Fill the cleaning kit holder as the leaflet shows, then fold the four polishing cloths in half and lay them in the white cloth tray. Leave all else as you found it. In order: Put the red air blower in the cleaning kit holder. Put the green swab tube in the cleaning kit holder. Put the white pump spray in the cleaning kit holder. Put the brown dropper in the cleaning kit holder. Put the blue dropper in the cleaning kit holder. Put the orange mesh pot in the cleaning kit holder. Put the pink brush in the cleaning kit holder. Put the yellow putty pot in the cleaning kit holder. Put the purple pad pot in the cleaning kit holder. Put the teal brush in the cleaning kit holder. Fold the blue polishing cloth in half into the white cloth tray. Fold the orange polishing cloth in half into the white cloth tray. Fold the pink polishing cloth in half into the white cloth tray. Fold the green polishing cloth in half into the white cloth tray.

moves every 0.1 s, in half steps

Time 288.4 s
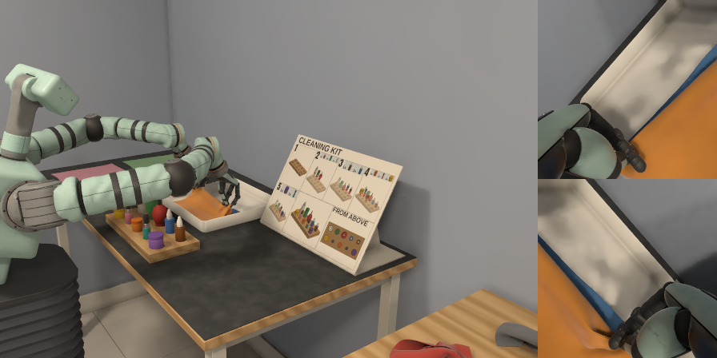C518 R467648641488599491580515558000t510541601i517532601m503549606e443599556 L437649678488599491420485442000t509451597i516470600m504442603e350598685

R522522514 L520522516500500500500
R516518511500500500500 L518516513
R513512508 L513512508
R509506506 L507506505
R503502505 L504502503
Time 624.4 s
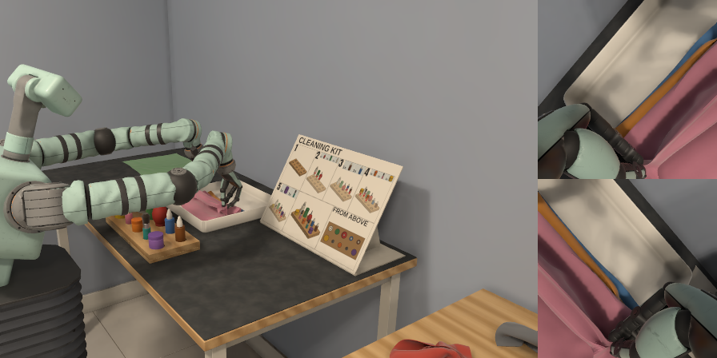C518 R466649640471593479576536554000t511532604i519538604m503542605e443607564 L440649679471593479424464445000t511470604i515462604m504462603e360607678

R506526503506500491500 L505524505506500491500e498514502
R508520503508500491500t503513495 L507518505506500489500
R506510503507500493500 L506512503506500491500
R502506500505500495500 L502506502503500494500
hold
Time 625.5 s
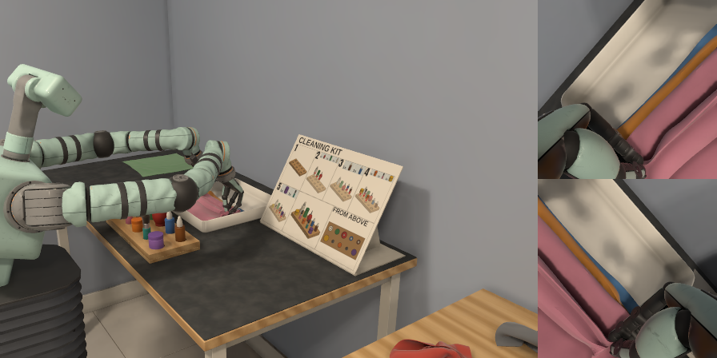C518 R468654641477596484578528556000t511532604i519538604m504542605e444610561 L441654680478596483422472444000t511470604i515462604m504462603e358610680

R488496490 L485496491500500502500
R484494489498498502500 L484496489
R484494489 L484494489500500502500
R484496487500500502500 L484494489497500504500
R484496487497500504500 L484496487
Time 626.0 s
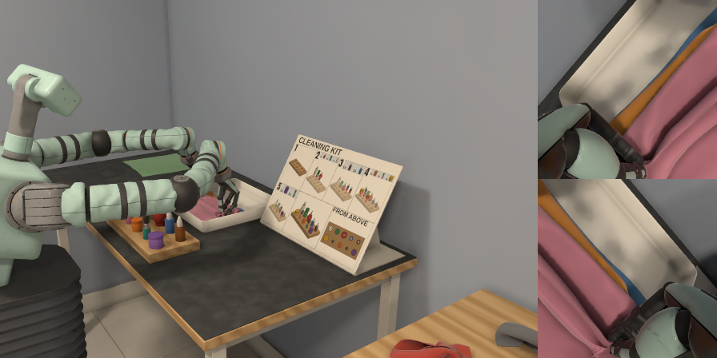C518 R464653639476596483578529556000t511532604i519538604m504542605e445610559 L438653678476595483423470444000t511470604i515462604m504462603e355609682

R484496487 L484496487
R482496489 L484498489
R484498487 L484498489
R484498487 L484498489
R484498489 L484498489
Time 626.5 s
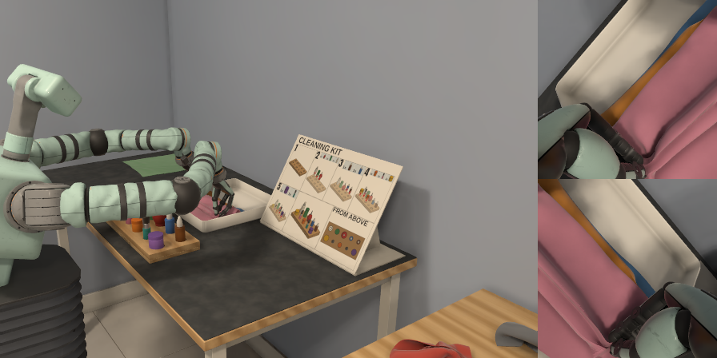C518 R460653636476595481577531556000t511532604i519538604m504542605e446610556 L434653675476595482423470444000t511470604i515462604m504462603e352609684

R488498490 L486498489
R491498492 L489498492
R493496495 L492496497
L496496497
R496496497
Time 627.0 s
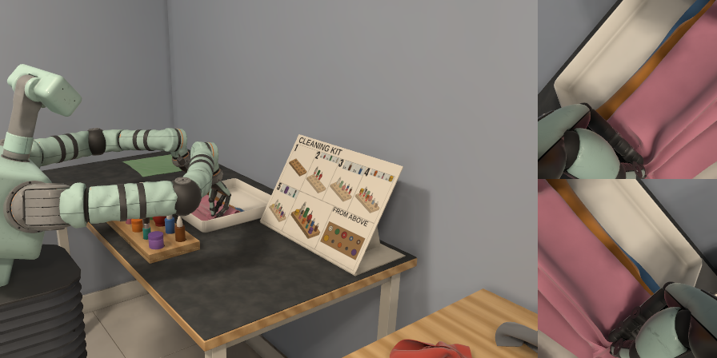C518 R458653634475595481577531556000t511532604i519538604m504542605e447610554 L432654673475595482423470444000t511470604i515462604m504462603e351609685

hold
hold
R500494500 L498494500
R504488501502500498500 L502488502
R508482503 L505482505502500498500
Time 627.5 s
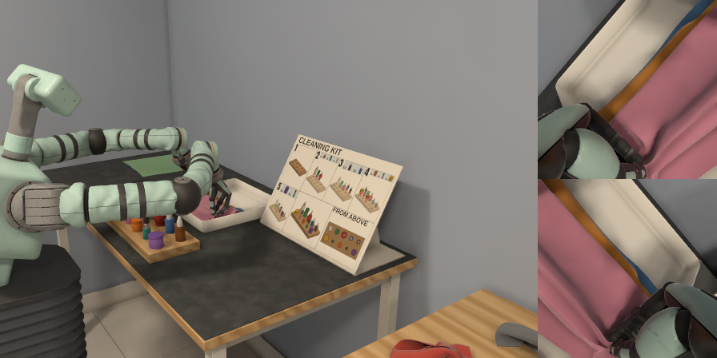C518 R459652635476595482577530556000t511532604i519538604m504542605e447609554 L432652674476595482423470444000t511470604i515462604m504462603e351609685

R509476506502500498500 L509476506
R512470510503500496500 L512470510503500496500
R516466511503500496500 L514466511
R516464511503500496500 L516464511503500496500
R516464511503500494500 L516464511503502496500
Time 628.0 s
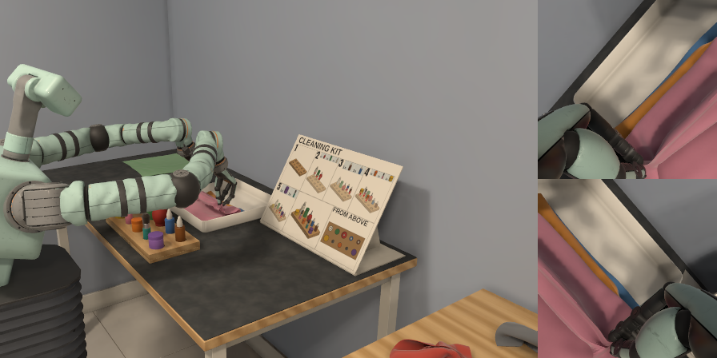C518 R464644638478596484578527557000t511532604i519538604m504542605e446606557 L437644677478596484422473444000t511470604i515462604m504462603e354605683

R518466511505502495500 L516466513505502495500
R520470514505502495500 L518470515505500495500
R524478516505500493500 L524478516505500493500
R527486517508500489500 L527484519508500489500
R527490519508500489500 L527488519508500489500
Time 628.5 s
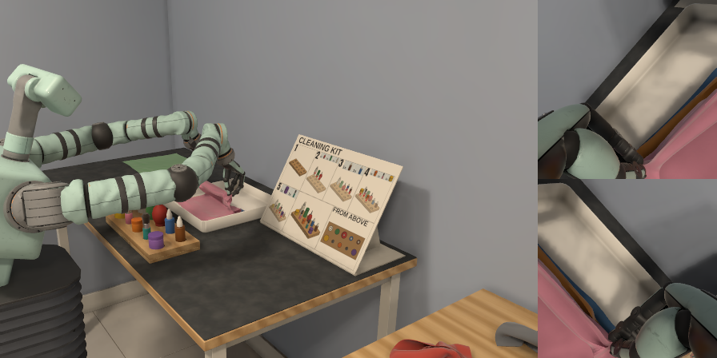C518 R471639643485598490580519557000t511532604i519538604m504542605e444603561 L444639682484598489420481443000t511470604i515462604m504462603e358603680

R527490519508500489500 L527490519508500489500
R527490519508500489500 L525490521508500489500
R527490519508500489500 L525490519508500489500
R527488519508500489500 L527490519508500489500
R523488518506500491500 L524490516506500491500
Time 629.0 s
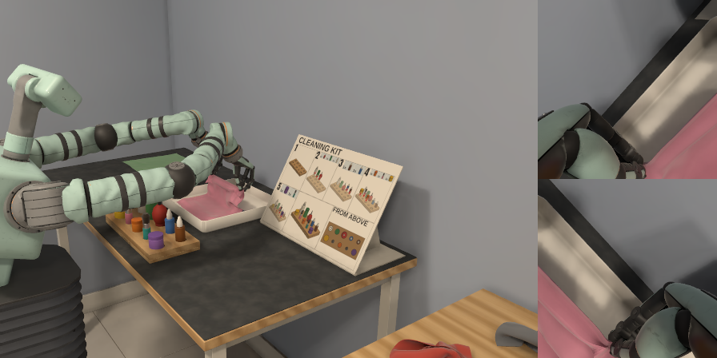C518 R480637649493600496581508558000t511532604i519538604m504542605e441603566 L453637688493600496419492442000t511470604i515462604m504462603e362603675

R507492505500500498500 L507492505500500500500
R487496492495498507500 L489494492495500507500
R477496480489500514500 L474496483492500513500
R472498477489500516500 L467498478489500516500
R470504476489500516500 L467504478487500516500
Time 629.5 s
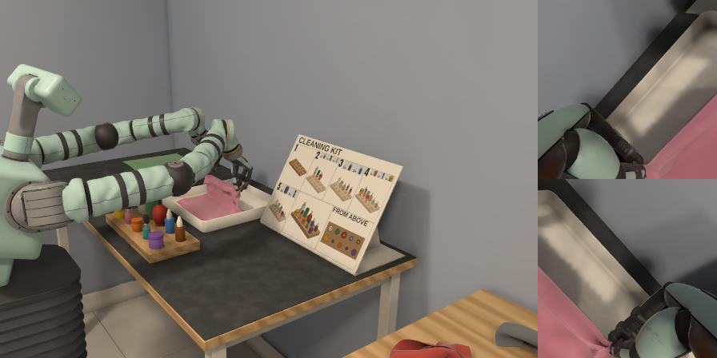C518 R475637646484598489579520557000t511532604i519538604m504542605e440602568 L449637685484598488420480443000t511470604i515462604m504462603e363602674

R470510476489500516500 L469510478489500516500
R471516479489500514500 L471516479489500514500
R473518479490500512500 L473520481490500512500
R473520481490500512500 L473520483492500513500
R473522481492500511500e500506498 L473520481494500511500
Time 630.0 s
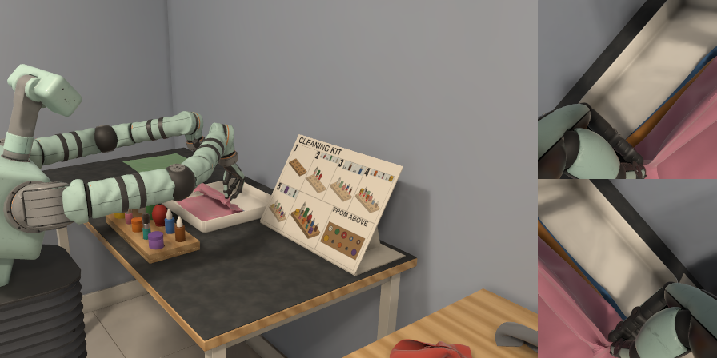C518 R468643641471594480576535555000t511532604i519538604m504542605e441605566 L441643680471594480424465446000t511470604i515462604m504462603e362604676

R475526481 L474524483495500507500
R480526484 L480528486498500502500
R491530492505500493500 L491530492505500493500
R502530500511500486500 L500528500511500484500
R504522503513500482500 L503522505513500482500
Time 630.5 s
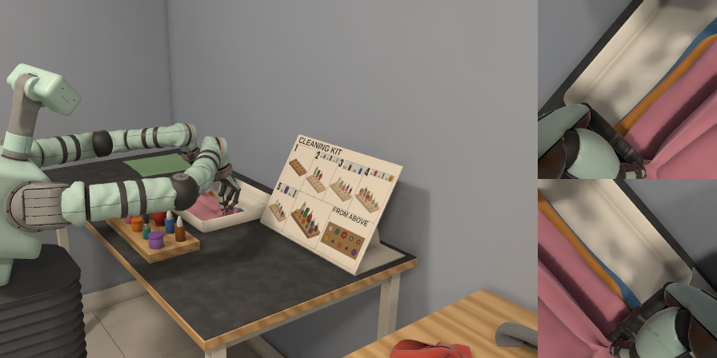C518 R466651640477596484578528556000t511532604i519538604m504542605e444609560 L439651679477596484422472444000t511470604i515462604m504462603e357610680

R504514503513500482500 L503514505513500482500
R504506501510500488500 L502506500509500485500
R502502500505500493500 L500504500505500493500
R500500498503500496500 L498500500503500496500
L498498500
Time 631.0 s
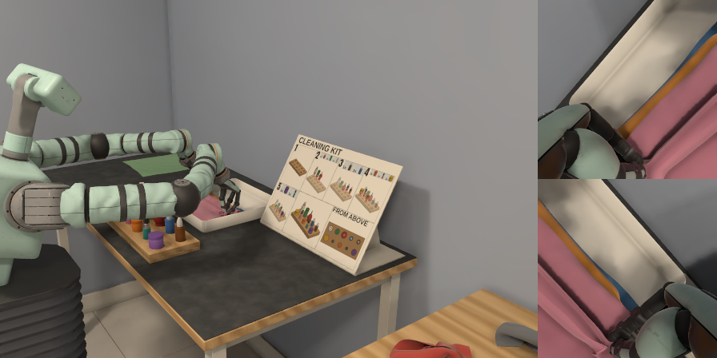C518 R467653640486599490580517557000t511532604i519538604m504542605e446612556 L440653680486598490420483442000t511470604i515462604m504462603e354612683

hold
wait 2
Rt503507498i498498499m499500499 Lt503492497i502504498m500495501
Rt502497500i499510502m499510500 Lt502502499i502492501m500488502
Rt502489500i500518502m500515500 Lt502509500i501482502m500484502
Rt503488500i500520501m500516500 Lt501511501i501480501m500484501
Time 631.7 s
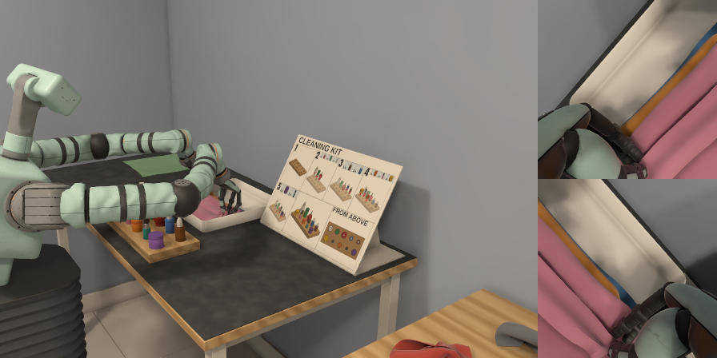C518 R467653640486598490580517557011t512527604i518548607m503552605e446612556 L440653680486598490420483442011t513474604i517452605m504449605e354613683

Ri500517499m500510500
Ri500508499m500504500
Ri500502499 Lt500502500
Ri500499500
hold
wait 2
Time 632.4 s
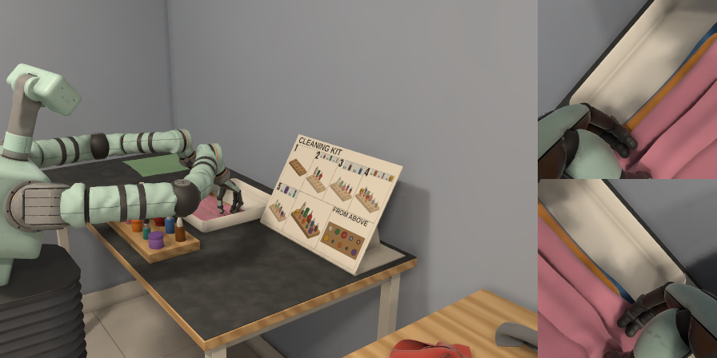C518 R467653640486598490580517557026t513520604i518559605m504558605e446612556 L440653680486598490420483443025t513480604i517442605m504442605e354613683

hold
hold
Rt500501501
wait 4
R496498499503500496500 L496498497503500496500
R496500497505500493500 L496500497505500493500
R496500497508498487500 L494500497508500489500e488504510
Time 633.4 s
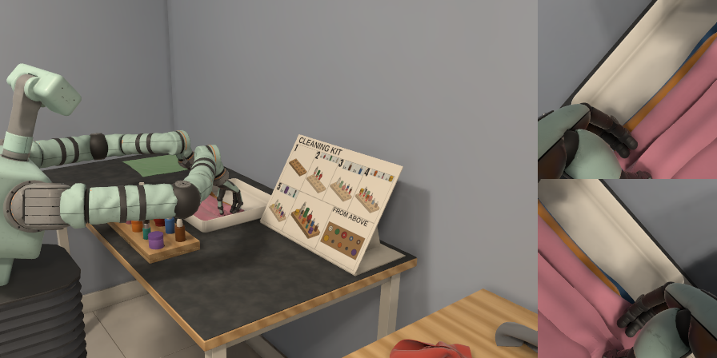C518 R467654640490599493581512558026t513520605i518559605m504558605e446612555 L440654679490599493419487442025t513480604i517442605m504442605e353613684

R496502497511498484500 L493502495511500486500
R497502495508500487500 L494500497509500485500
R498500498506500491500 L496498497506500491500
L496498497503500496500
hold
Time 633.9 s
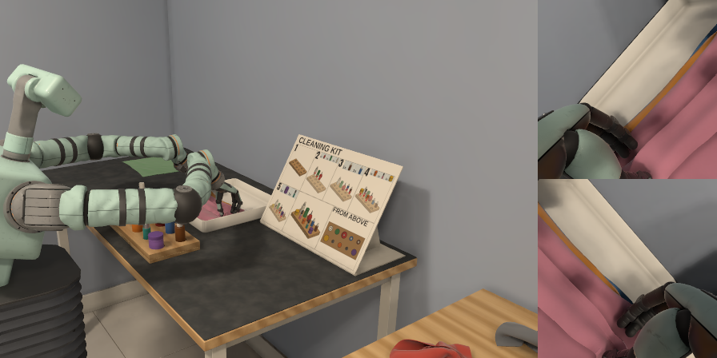C518 R467655640499600499581502559025t513520605i518559605m504558605e447614552 L440655679498600499419498442026t513480604i517442605m504442605e349614686

hold
hold
hold
L500498500
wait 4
R498498498 L498498498
R498500498
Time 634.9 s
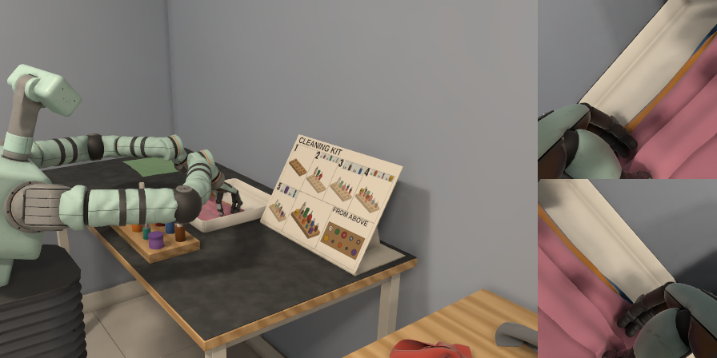C518 R467655640499600499581502559025t513520605i518559605m504558605e447614552 L440655679498600499419498442026t513480604i517442605m504442605e349614686

R498502498 L498500500
L498500500
R496500499
L498500498
R498500498
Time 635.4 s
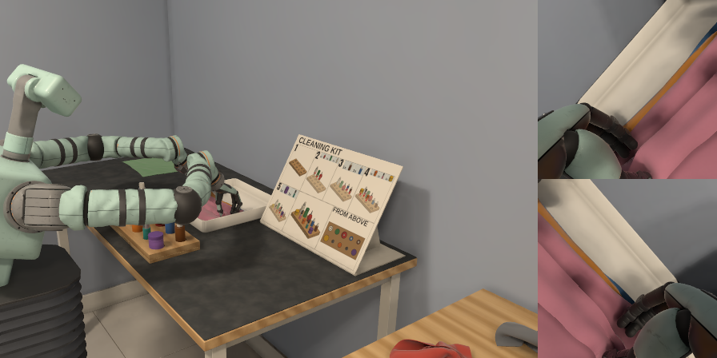C518 R467655640499600499581502559025t513520605i518559605m504558605e447615552 L440656679498600499419498442025t513480604i517442605m504442605e349615686

Rm500501501
Lm500499500
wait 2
Rt500495500i500505500m500507501 L496496497t500506500i500494500m499493500
R494500497t500489500i500510500m500514500 L494498497t500511500i500488500m499486500
R493500495t500487500i500512500m500518500 L494498497t500512500i500488500m499483499
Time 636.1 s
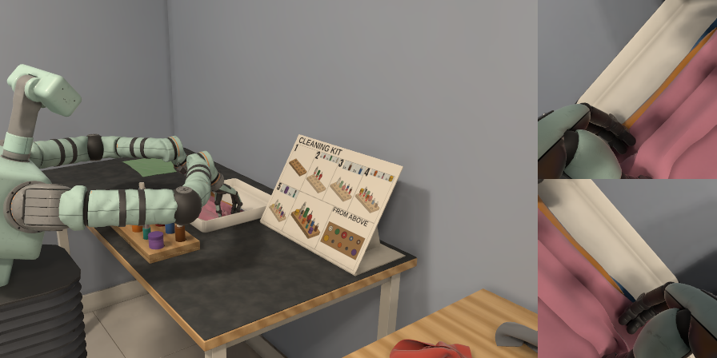C518 R466656640499600499581502559039t513514605i518565605m503565605e447615551 L439656679498600499419498442040t513487604i518434605m503433605e349615686

R495498495m500517499 L493498495m500486499
R495498495m500512499 L493498495m500490499
R495500495 L495498495
R495500495m500503500 L495498495m501498500
R493498495t500501500i500499500m500503500 L493498495m501501501
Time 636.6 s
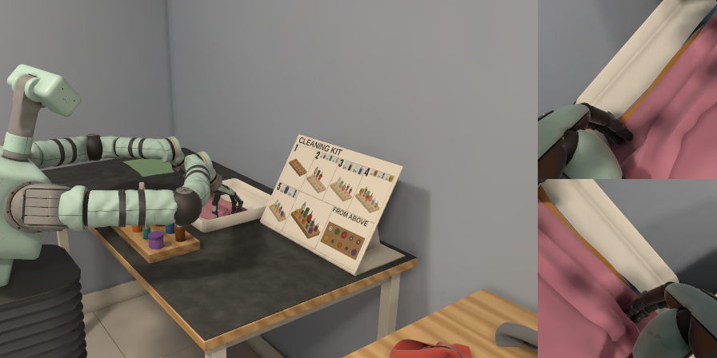C518 R465656639499600499581501559056t513507605i518571605m504579604e448615550 L438656678498600499419498442055t513493604i518429605m503421604e348615687

R493498495t500507500i500496500m500498501 L493498495m501503501
R495500495t500512499i499492500m500494501 L494498497m500504501
R494500497t501513498i499491499m500492500 L494500497m500505501
Ri500493499m500492500 Lm500505501
Rt500505499i500495499m500492500 L498498498500500500500m500505501
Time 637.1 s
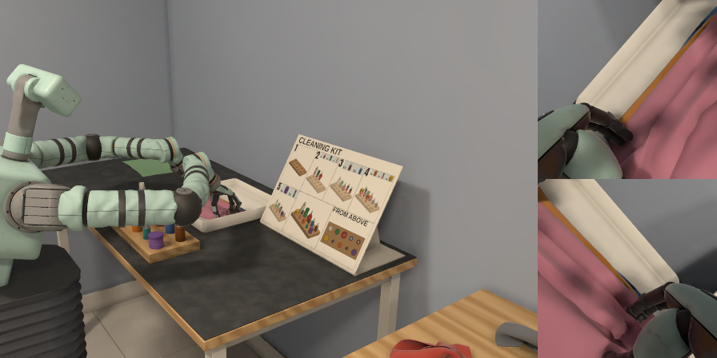C518 R464656638499600499581501559035t514520603i517562605m504574604e448615550 L437656678499600499419498442053t513493604i518429605m504425605e347615688

Rt500501500i500498500 Lm500505501
R498498498t499499501 Lm500505500
Lm500504500
Rt500499500
Rt500499500m500497500
hold
Rt500499500i500501500
R498496500
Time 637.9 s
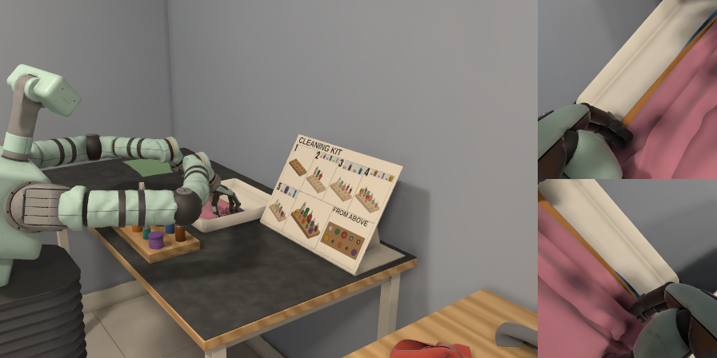C518 R464656638499600499581502559034t513518604i517560605m504569605e448615550 L437656678499600499419498442051t513493604i518429605m504429605e347615687

R498494500t500499500
R498492500
R498490498
R498490498502502500500
R498490500 Lm500501500
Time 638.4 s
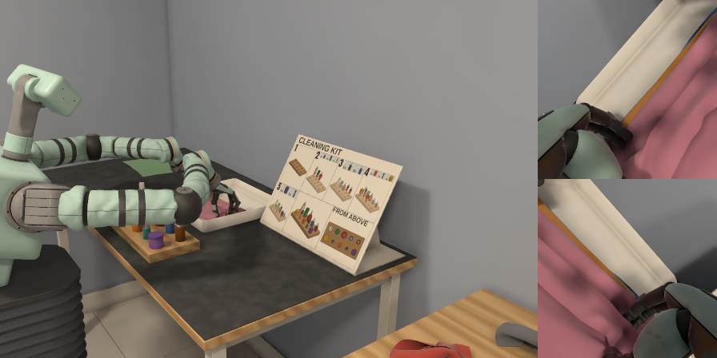C518 R464655638499600499581501558034t513517604i517561605m504568605e448614549 L437656678499600499419498442051t513493604i518429605m504429605e347615688

R498490500m500501500
R498490498t500493501i500507501m500501501 Lm499500500
Rt500490501i500511501m500504501
Rt500491500
R500496500
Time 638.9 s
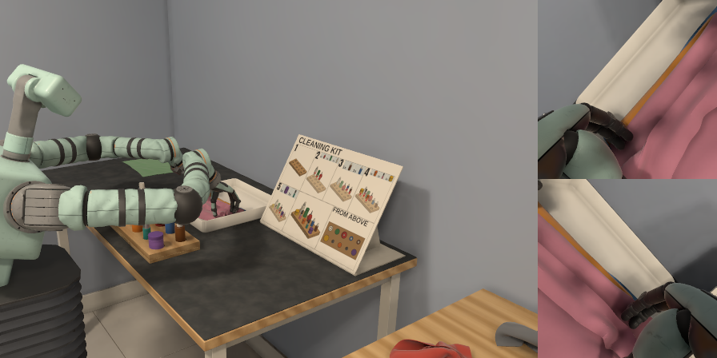C518 R464653638499600499581501558050t513509605i517571606m504571606e448614549 L437656677499600499419498442051t513493604i518429605m503429605e347615688

hold
Lm501500500
Lm501499501
hold
hold
R498498500
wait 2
Rt500503500m500498499 L496500497t500501500i500499500m500498500
R500496500t500509500i500494499m500492499 L493500495t500507500i500493500m500492500
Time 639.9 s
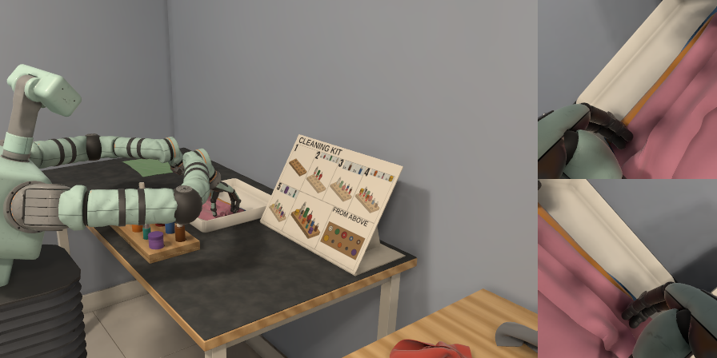C518 R465653639499600499581501558051t513508604i517572606m504571605e448614550 L437656677499600499419498442052t513493604i518429605m504428606e347615688

R504496501t500512500i500489500m500488500 L493500495t500509500i500491500m500488499
R506496501t500510500i500489500 L493500495m500488499
R506496501500498502500t500503500i500495500m500495500 L493500495m500490500
R508496501t500503500i500496500m500498500 L493498495
R510496504500500500500t500504499i500495499m500498499
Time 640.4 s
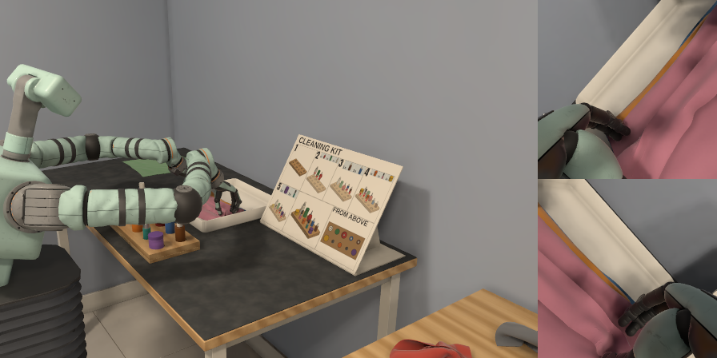C518 R467653639498600499581502559029t513518604i517561605m504560605e448614550 L436656676499600499419498442072t513502604i518420605m504415605e346615688

R510496504t500501500i500498500m500499500 Lm500499500
R510498502t500504499i500497499m500498499 Lm500501500
R510500502t501508499i500495499m500497500 Lm500502500
R508502501t501509498i500493498m500496499 Lm500503500
R506504501
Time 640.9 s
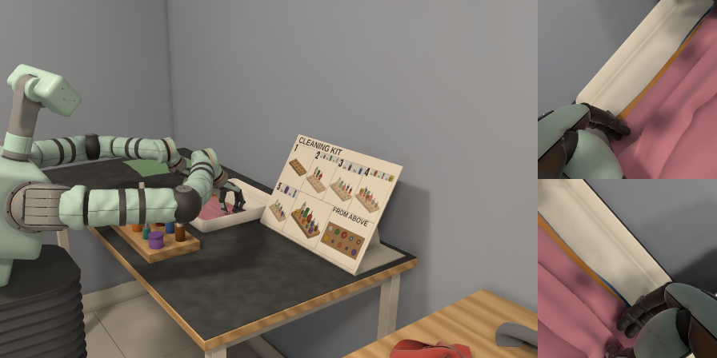C518 R470654640498600499581502559016t514526603i517554604m504556605e447614552 L436656676499600499419498442072t513502604i518420605m504415605e346615688

R502504500t500501500i500498500m500498500 Lm499504501
R498504500t499498501i500501501
R498502500t499496501i500502501 Lm500504501
R498500498 Lm500504500
Ri500501501 Lm500504500
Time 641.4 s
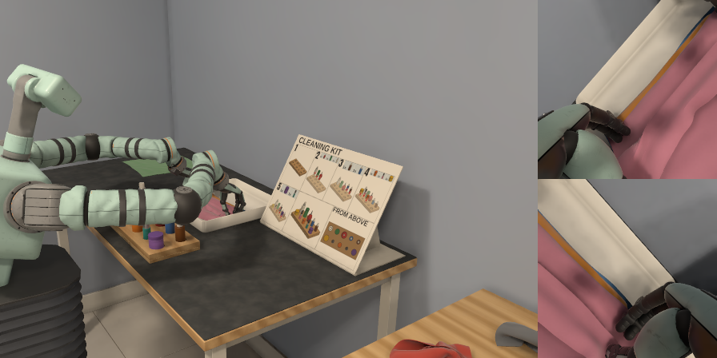C518 R470655640498600499581502559015t513526603i517553604m504554604e447615552 L436656676499600499419498442070t513502604i518420605m503418605e346615688

Rt500498501
R498498500 Lm500503501
hold
Rm500500501
R498500498 Lm501502500
R498502498
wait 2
R494500497t500498500i500501500m500501500
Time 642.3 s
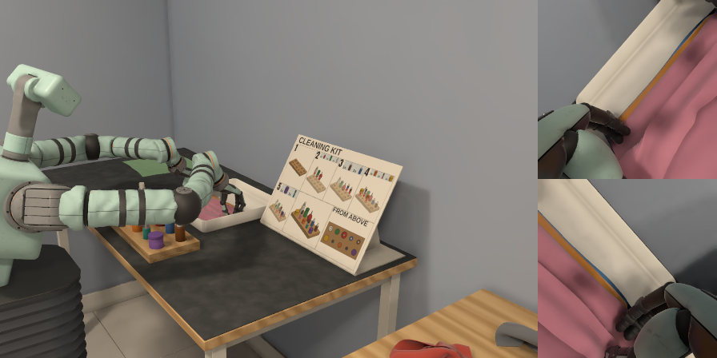C518 R470656640498600499581502559016t513525604i517553605m504554605e447615552 L435656676499600499419498442069t513502604i518420605m504420605e346615688

R493500495t500494500i500506500m500506500
R493500495t500488500i500512500m500512500
R493498495t500487500i500513500m500513500 Lm500500501
R493498493t500488500i500510500m500512500
R493500493t500491500i501507500m500508500
